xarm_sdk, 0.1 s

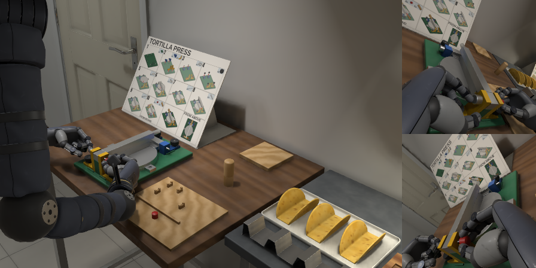R 326 -39 73, -6 99 -12, 100 6 0, 8, tips 15 34 124, 24 56 125, 6 58 125, -10 41 62, -21 40 56. L 304 64 74, 6 -95 -31, -100 -6 0, 9, tips 16 -29 124, 15 -64 126, 7 -43 74, -10 -40 66, -21 -39 60. Base. Camera -185 -988 699, 59 66 -46, 75 -66 0
right.set_servo_cartesian([325.6, -38.6, 73.3, 179.4, -82.9, 94.0])
right.set_gripper_position(67)
right.move_thumb(15.0, 34.5, 123.6)
right.move_index(24.1, 56.1, 125.4)
right.move_middle(6.0, 58.0, 125.2)
right.move_ring(-9.6, 40.6, 61.6)
right.move_little(-21.0, 40.0, 55.7)
left.set_servo_cartesian([303.7, 63.7, 73.7, -179.7, -72.1, -86.7])
left.set_gripper_position(82)
left.move_thumb(15.5, -29.3, 124.2)
left.move_index(15.1, -64.0, 125.8)
left.move_middle(6.6, -43.1, 74.1)
left.move_ring(-9.7, -39.9, 66.1)
left.move_little(-21.2, -39.1, 59.5)
base.move(0.0, 0.0, 0.0)

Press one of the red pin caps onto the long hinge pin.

right.set_servo_cartesian([326.3, -46.6, 72.8, 179.6, -82.9, 93.8])
right.set_gripper_position(0)
right.move_thumb(16.5, 46.5, 119.7)
right.move_index(22.1, 48.5, 122.6)
right.move_middle(6.0, 51.4, 122.2)
right.move_ring(-9.6, 40.6, 58.7)
right.move_little(-20.5, 40.5, 53.8)
left.set_servo_cartesian([303.5, 61.3, 73.8, -179.7, -72.1, -86.8])
left.set_gripper_position(90)
left.move_thumb(15.6, -29.9, 124.2)
left.move_index(14.6, -64.9, 125.5)
left.move_middle(6.6, -43.1, 74.2)
left.move_ring(-9.8, -39.9, 66.0)
left.move_little(-21.4, -39.5, 59.2)
